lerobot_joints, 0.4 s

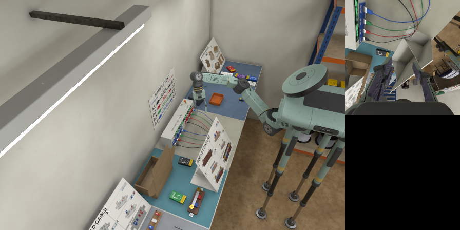R joints 35 114 -74 68 138 -109 113, 716 118 307, -28 37 -89, -88 -47 8, 50. Torso joints 602. Base. Camera 287 1304 1517, 35 -62 -70, -90 -42 -8
{"j1.pos": 34.9, "j2.pos": 114.4, "j3.pos": -74.3, "j4.pos": 67.6, "j5.pos": 137.6, "j6.pos": -108.6, "j7.pos": 113.5, "grip.pos": 42, "t1.pos": 601.8, "forward.pos": 0.0, "left.pos": 0.0, "turn_left.pos": 0.0}

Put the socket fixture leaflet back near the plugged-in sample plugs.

{"j1.pos": 31.1, "j2.pos": 110.4, "j3.pos": -71.0, "j4.pos": 75.9, "j5.pos": 142.7, "j6.pos": -99.3, "j7.pos": 143.6, "grip.pos": 42, "t1.pos": 602.1, "forward.pos": 0.0, "left.pos": 0.0, "turn_left.pos": 0.0}
